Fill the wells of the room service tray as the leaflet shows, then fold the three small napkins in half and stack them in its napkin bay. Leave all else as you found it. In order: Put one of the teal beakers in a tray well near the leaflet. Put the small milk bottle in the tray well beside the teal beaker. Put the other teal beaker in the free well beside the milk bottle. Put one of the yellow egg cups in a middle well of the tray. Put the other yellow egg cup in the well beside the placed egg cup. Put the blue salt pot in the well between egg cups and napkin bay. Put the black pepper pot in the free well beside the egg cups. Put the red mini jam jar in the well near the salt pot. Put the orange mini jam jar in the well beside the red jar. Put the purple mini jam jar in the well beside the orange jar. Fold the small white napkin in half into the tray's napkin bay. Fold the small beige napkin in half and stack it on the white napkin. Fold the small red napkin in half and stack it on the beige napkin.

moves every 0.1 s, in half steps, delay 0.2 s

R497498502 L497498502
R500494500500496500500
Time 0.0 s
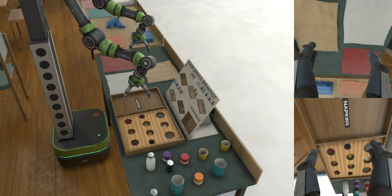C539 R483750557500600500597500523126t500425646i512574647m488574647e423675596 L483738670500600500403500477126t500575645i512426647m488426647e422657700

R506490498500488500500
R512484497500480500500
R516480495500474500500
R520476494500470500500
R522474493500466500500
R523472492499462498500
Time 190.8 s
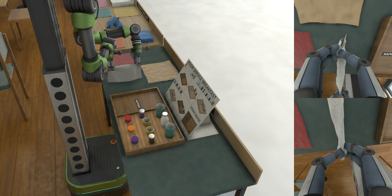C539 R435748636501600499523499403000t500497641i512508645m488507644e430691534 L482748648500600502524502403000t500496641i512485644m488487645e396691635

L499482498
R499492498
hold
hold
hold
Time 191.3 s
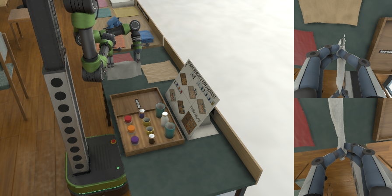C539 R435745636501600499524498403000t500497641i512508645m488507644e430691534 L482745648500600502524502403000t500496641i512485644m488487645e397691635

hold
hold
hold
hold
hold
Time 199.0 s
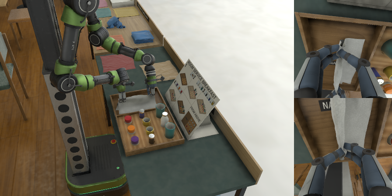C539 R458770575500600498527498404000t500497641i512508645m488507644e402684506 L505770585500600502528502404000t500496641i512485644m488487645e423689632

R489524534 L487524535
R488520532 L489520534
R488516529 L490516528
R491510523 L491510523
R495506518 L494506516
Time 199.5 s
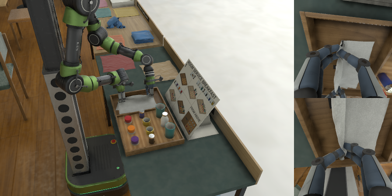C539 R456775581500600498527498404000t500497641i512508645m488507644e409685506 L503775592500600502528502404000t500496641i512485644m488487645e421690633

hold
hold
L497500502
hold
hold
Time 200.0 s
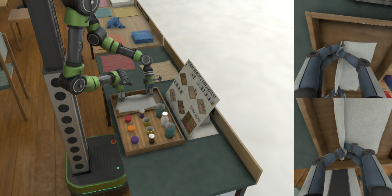C539 R455776584500600499527499404000t500497641i512508645m488507644e411686506 L502776595500600502528502404000t500496641i512485644m488487645e420690634

hold
hold
R497500499
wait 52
Rt500511494i500488494 Lt500487492i500509497m500515494
Rt500502499i500496498m500495498 Lt500498498i500505499m500508497
Rt500488503i500507501m500508501 Lt500516503i500498501m500498500
Rt500481505i500514502m500514502 Lt500525504i500493502m500492501
Rt500480505i500515502m500516502 Lt500526504m500490502
Rt500489502i500510501m500510501 Lt500516502m500492501
Ri500504500 Lt500506500
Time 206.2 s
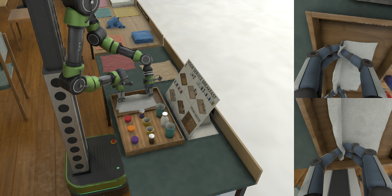C539 R455776584500600499527499404021t500481645i512518646m488518646e410686506 L502776595500600502528502404020t500518645i512480646m488481646e420690634

Rm500501500 Lm500499500
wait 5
L497500499
hold
hold
hold
R498496504 L498496504
R496492508 L497492507
R496488512 L496488512
R494484516 L496484515
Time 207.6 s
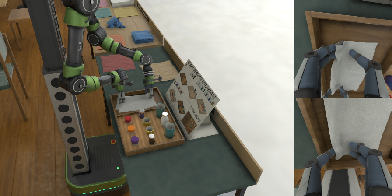C539 R455776584500600499527499404029t500477645i512522646m488522646e411686506 L502776595500600502528502404028t500523645i512478646m488478647e419690634

R493482519 L494482516
R493478519t500499500 L493478519m500499500
R494476521 L491476518
R494470521t500497500i500502500m500502500 L493472519t500502500i500497500m500497500
R493462519t500498500 L493462519m500498500
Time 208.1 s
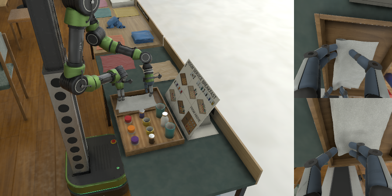C539 R454773587500600499527499404029t500476645i512522646m488522646e412686506 L501773598500600502528502404029t500523645i512478646m488478647e417690635

R493450519t500496500i500505500m500505500 L494450521t500505500i500495500m500496500
R493438522 L493438522
R494430523t500496500i500504500m500504500 L491430523t500504500i500496500m500496500
R492428524t500497500i500504500m500503500 L493428522t500503500i500496500m500496500
R494434521t500497500m500503500 L493434522t500503500
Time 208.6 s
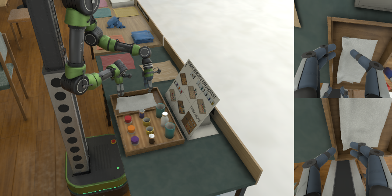C539 R454764592500600499527499404038t500472645i512527646m488527646e414686505 L500764602500600501528501404038t500528645i512473646m488473647e412691637

R494448516 L494448516
R495464511 L496464512
R497480507 L497480507
hold
hold
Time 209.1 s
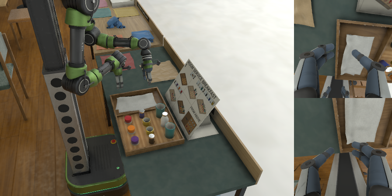C539 R453753595500600499527499404044t500469645i512530646m488530646e415686504 L499753605500600501528501404044t500531645i512470646m488470647e410691637

hold
R499502496t500501500 L499502496m500501500
R501508490t500503500i500497500m500497500 L501506490t500497500i500503500m500503500
R504516478t500505499i500496499m500496499 L503516479t500495499m500504499
R509524467t500503500i500497500m500497500 L503524469t500497500m500503500
R512530461502498499500t500504500i500498500m500498500 L504530463t500497500i500502500m500503500
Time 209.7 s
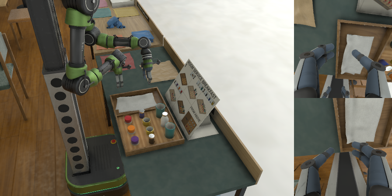C539 R453753594500600499527499404042t500470645i512529646m488529646e414686504 L499753605500600502528502404042t500530645i512471646m488471647e410691637

R513534458t500510498i500493499m500493499 L505530461497500499500t500491498i500507499m500508499
R513534458t500504500i500496500m500496500 L503532462t500496500i500504500m500504500
R513534458t500504501i500496501m500496501 L502532460t500497501i500504501m500505500
R513534458500500500500i500497501m500497501 L505532461t500499502i500503501
R513536458t500502500i500498500m500498500 L505534461t500498500i500502500
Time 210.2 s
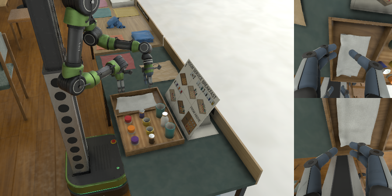C539 R456760586500600499528499404028t500478645i512523646m488523646e408685503 L501760597499600501528501404028t500523645i512477646m488478646e414691636

R513538462t500511496i500491497m500491497 L503538465t500489497i500508498m500508498
R511542466t500502500i500498500m500498500 L502542467t500495500i500505500m500504500
R508546476t500505498i500496499m500496499 L502546474
R504548481t500499502i500500502m500500502 L502550482t500499500i500502500m500501500
R501548487t500501500i500499500m500499500 L501548487t500500501i500502500m500501500
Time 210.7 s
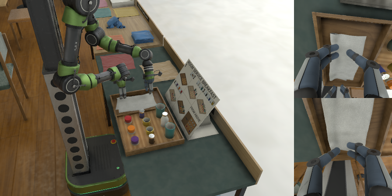C539 R459767579500600500528500404016t500484644i512517646m488517646e404684506 L502767590499600501528501404015t500516644i512483646m488484646e418690634

R501544490t500507497i500494498m500494498 L500544493t500496499i500503499m500502499
R501534494t500500501i500499500m500499500 L499534496499500498500t500500501i500502501m500501501
R499522496t500505499i500495499m500495499 L498522497t500497499i500502500m500502500
R499512498t500496502i500501501m500501501 L499512498t500501501i500500501m500500501
Rt500502500i500498500m500498500
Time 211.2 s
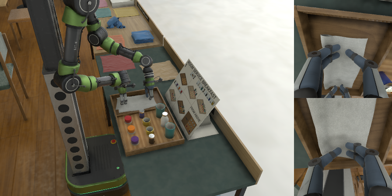C539 R459776576500600499528499404010t500487644i512514645m488514645e404685509 L502776588500600500528500404012t500515645i512486647m488485646e422689632

Rt500496501i500501501m500501501
Rt500497501i500501501 Lt500501500
Rt500497501
hold
hold
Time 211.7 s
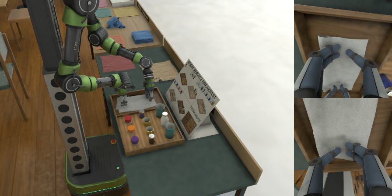C539 R459777576500600499528499404012t500485645i512514646m488514646e404685509 L502777587500600500528500404013t500516646i512485647m488485647e422689632

hold
L497500499
R497500499
L497502499
hold
L498502501
R498500501
L498502501
hold
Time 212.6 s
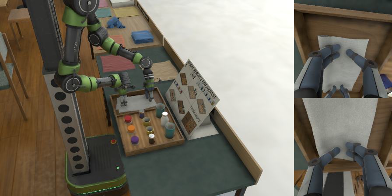C539 R459777576500600499528499404013t500485645i512514647m488514646e404685509 L502778587500600500528500404014t500516646i512485647m488485647e422689632

hold
L498502501
hold
R498500501
hold
L497500499
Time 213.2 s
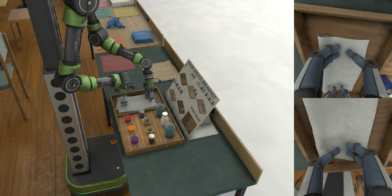C539 R459777576500600499528499404013t500484645i512514647m488514646e405685509 L502778587500600500528500404014t500516646i512485647m488485647e422689632

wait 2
R497502499 L498500501
R497504499
R498506501 L498500501
L498502501500502500500
R498504504502502499500
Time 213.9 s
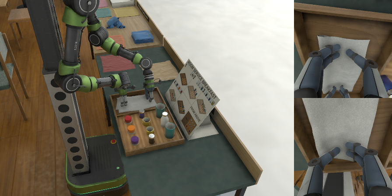C539 R459778576500600499528499404013t500485645i512514647m488514646e405685509 L502778587500600500528500404014t500516646i512485647m488485647e422689632

R497502507 L498500501
hold
R496500508500502500500 L497498502
R496498508
R496498508500504500500
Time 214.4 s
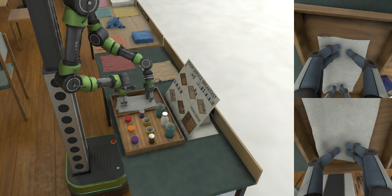C539 R459778577500600500527500404013t500485645i512514647m488514646e405685509 L502779588500600500527500404013t500516646i512485647m488485647e423689632

R497498507 L497500502500502500500
R497500507
R496500508500502500500
R496500508 L499498503
R497500507500502500500
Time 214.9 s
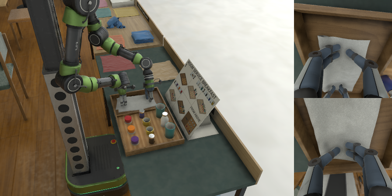C539 R459778578500600500525500403013t500485645i512514647m488514646e406685508 L502779588500600500526500403013t500516646i512486647m488485647e423689632

Li500500499
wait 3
L497500499
hold
R497500499 L497502499
L498502501
R497502499 L498502501
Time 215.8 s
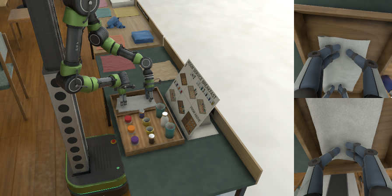C539 R459778579500600500524500403013t500485645i512514647m488514646e407685508 L502779588500600500526500403013t500516646i512486646m488485647e423689632

L498504501
R498502501 L498502501
hold
R500502500 Li500500501
L497500499m500501500
R498502501
R498502504
R497500507 L498502501
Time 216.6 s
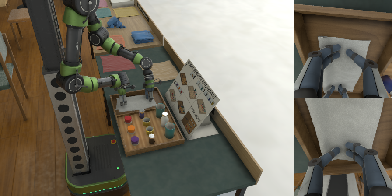C539 R459779579500600500524500403013t500485645i512514646m488514646e407686508 L502779588500600500526500403013t500516645i512486647m488486647e423689632

R497500507 Li500499500
R496500508m500501501 L498500504m500499500
R496502508
R497500509
R497502509
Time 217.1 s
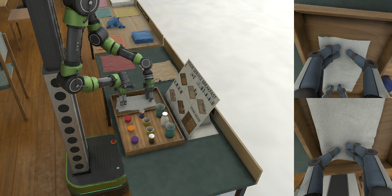C539 R458779581500600500524500403013t500485645i512514647m488515647e408686508 L502779588500600500526500403013t500516645i512486646m488486646e423689632

R497500509 L498502501
R496500508
R496500508 L497500502
R497502509
R497500509 Li500498501
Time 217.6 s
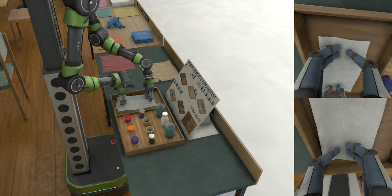C539 R458779582500600500524500403013t500485645i512514647m488515647e409686508 L502779588500600500526500403013t500516645i512486646m488485646e423689632

R497500509
R497500509 L499502503
R497500509
L498500504
Rm500499500
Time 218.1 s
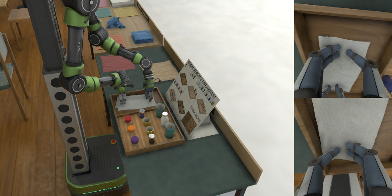C539 R458779584500600500524500403013t500485645i512514647m488515647e410686508 L502779589500600500526500403013t500516645i512486646m488485646e422689632

hold
Rm500499499
hold
Li500497501
R498500501
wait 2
R499500498 L499500498
R499500496
R500502493 L499502496
R501500490
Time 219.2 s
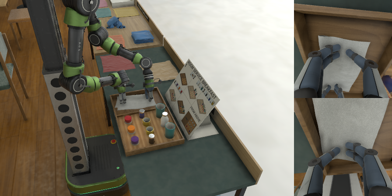C539 R458779584500600500524500403013t500485645i512514647m488514646e410686508 L502779589500600500526500403013t500516645i512485647m488485646e422689632

R501500490 L499500496
R501502490 Li500499501
R501502490
R501500490 L499500498
R501500490 L499502496i500501500
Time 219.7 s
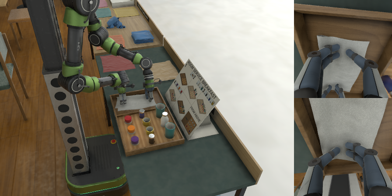C539 R458779582500600500524500403012t500484645i512514646m488514646e409686508 L502779588500600500526500403014t500516645i512484647m488485647e423689632

R501502490
R501502490i500502500 L499500496
R501500490i500502501m500501501 Li500502500
R501500490 L499500496
R501502490
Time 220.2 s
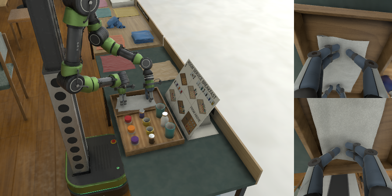C539 R458779580500600500524500403013t500484645i512514646m488514646e407686508 L502779588500600500526500403014t500516645i512484647m488485647e423689632

R501502490 Li500501500
R501500490 L501500497
R501500490
R501502490 L499502496
R502502492m500502501
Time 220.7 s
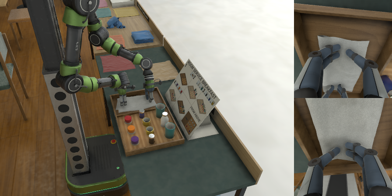C539 R459779578500600500524500403012t500484645i512514647m488514646e406685508 L502779587500600500526500403013t500516645i512486647m488485647e423689631

R502500492 L499500496
R501500490
R501502490 L499500496
R501502490i500502500
R501500490 L499500496
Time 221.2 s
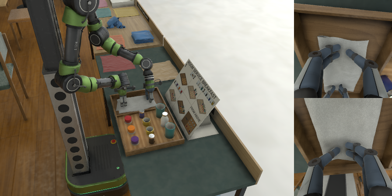C539 R459779576500600500524500403013t500484645i512514647m488514647e405685509 L502779586500600500526500403013t500516645i512486647m488485647e424689631

R501500490
R501500490m500503500 L499502496
R502502492i500499500
R502502492i500499500 L501500497
R500500493m500502501 L499500498
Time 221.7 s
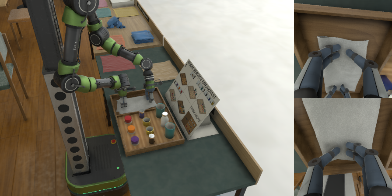C539 R460779575500600500524500403014t500484645i512515647m488514646e403685509 L503779586500600500526500403013t500516645i512486647m488485647e424689631

hold
R499500498
Rm500501501
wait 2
R498498501 L498498501
R498496504 L498496501
R497496507 L498496504
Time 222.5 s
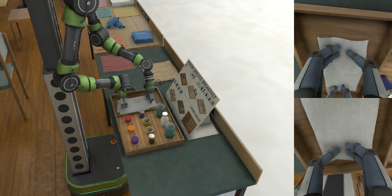C539 R460779574500600500524500403013t500484645i512514646m488515647e403685510 L503779585500600500526500403013t500516645i512486647m488485647e424689631

R497496509 L499496506
R495498511m500499499 L497498507
R495498511 L497498507
R495500511 L497498507
R495500511 L497498507
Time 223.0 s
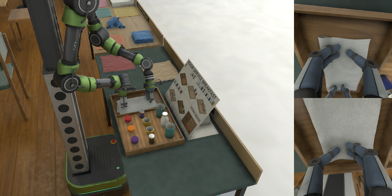C539 R460778575500600500524500403013t500484645i512514647m488515647e404685509 L503779586500600500526500403013t500516645i512486647m488485647e424689631

R496500512 L497498507
R496500512 L496500508
R496498512
R495498511 L496500508
R495498511
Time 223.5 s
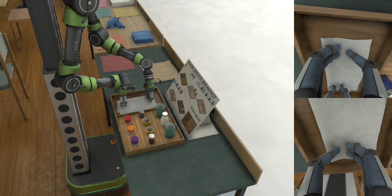C539 R459778577500600500524500403013t500484645i512514647m488514646e405685508 L502778587500600500526500403013t500516645i512486647m488485647e423689632

R496500512 L496500508
R496500512 L497500507
R496500512 L497500507
R495500511 L497498507
R497500509 L497498507
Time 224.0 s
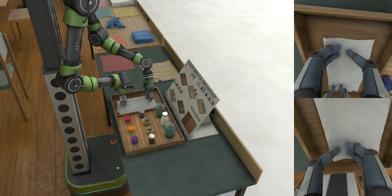C539 R459778580500600500524500403013t500484645i512514647m488515646e407685508 L502779589500600500526500403013t500516645i512486647m488485647e422689632

R496500508
hold
hold
hold
R497490499 L498492501
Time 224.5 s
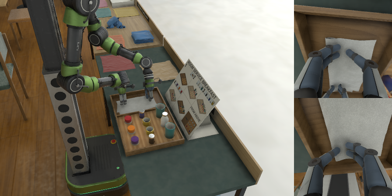C539 R458778581500600500524500403013t500484645i512514647m488515646e408686508 L502778590500600500526500403013t500516645i512486647m488485647e422689632

R499482498 L497482499
R500474493 L496474493
R502470484 L494470484503500501500
R504476473500498500500 L494476473
R506486462503498501500 L494484466506500501500
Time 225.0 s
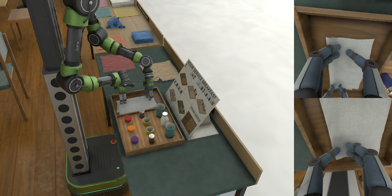C539 R458775580500600500524500403013t500484645i512514647m488515646e406685507 L502775589500600500526500403013t500516645i512486647m488485647e421690633

R508494454503498501500 L493492461506500501500
R508498451503498501500 L494498458507498503500
R509500453 L492500460507498503500
R507500452501498502500 L492500460506498501500
R508500454 L491500461506500501500
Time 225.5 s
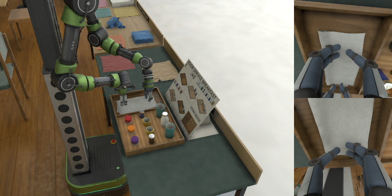C539 R460773571500600502525502403013t500484645i512514647m488515646e399683510 L501774581498600505527505404013t500516645i512486647m488485647e423689630

R508500454502496499500 L492498460506500501500
R508504454 L492502460506500501500
R507510457502498499500 L491508461506498501500
R505520468 L494518470
R502526482 L495524482503500501500
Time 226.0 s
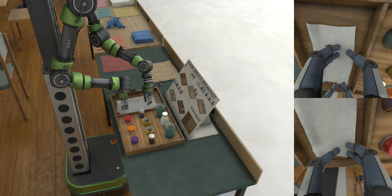C539 R462774562500600503527503404013t500484645i512514647m488515646e393683518 L499774573497600509527509404013t500516645i512486647m488485647e426688626

R500524493498498501500 L497526492
R499518498 L499518498
R500510500 L498510501
R497506499500500500500
R497502499
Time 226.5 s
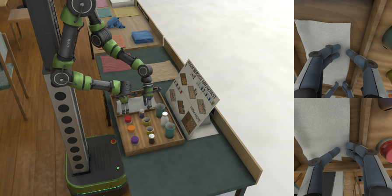C539 R463778560499600503528503404013t500484645i512514647m488514646e394684521 L499778571497599510527511404013t500516645i512486647m488485647e428687624

hold
hold
Rm500501501
hold
hold
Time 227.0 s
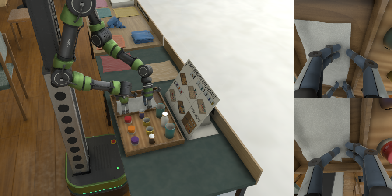C539 R463779559499600503528503404013t500484645i512514646m488514647e394684521 L499779571497599510527511404013t500516645i512486647m488485647e428687624

hold
L498500501
R498500504 L498502501
R499502506 L497504502
R497502507 L498504504
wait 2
L498502504
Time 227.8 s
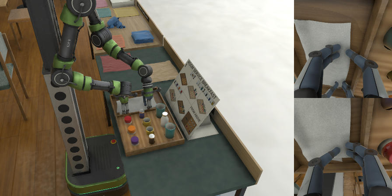C539 R463779560499600503528503404013t500484645i512514646m488515647e395684520 L499779571497599510527510404013t500515645i512486647m488485647e428687624

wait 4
R498500504 L496500505t500501501
R497500507
R497502509 L496502508
R497500509 L496502508
R497500509 L496502508
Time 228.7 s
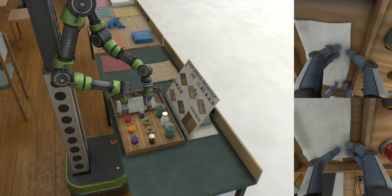C539 R462779561499600503528503404013t500484645i512514646m488515647e395684520 L499779571497599510527510404013t500516646i512486647m488485647e428687624

R497500509m500500499 L496502508
R497502509 L497502509
R497500509
R497500509m500500501 L497502509
R497500509m500500501
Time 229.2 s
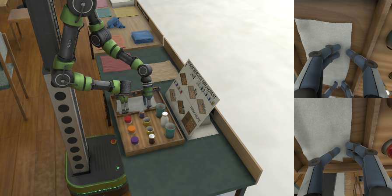C539 R462779562499600503528503404013t500484645i512514646m488514646e395684518 L499779572497599510527510404013t500516646i512486647m488485647e427688625

R497500509 L496500508
R497502509 L496500508
R497500509 L497500509
R497500509
L497502507t500500499
